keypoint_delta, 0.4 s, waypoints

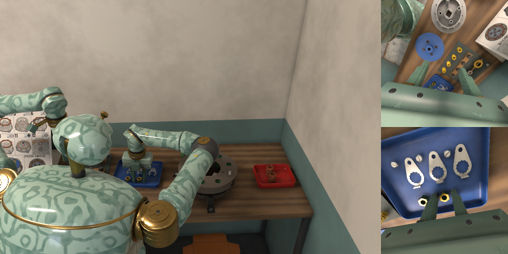R -189 974 1099, 0 100 0, 100 0 -6, 30. L -435 786 1026, 0 100 0, -41 0 91, 66. Base. Camera 991, 1 55 84, 100 -2 0

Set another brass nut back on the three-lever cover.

R500500500529501498469501502 L501500500499500498500499499 B500501500
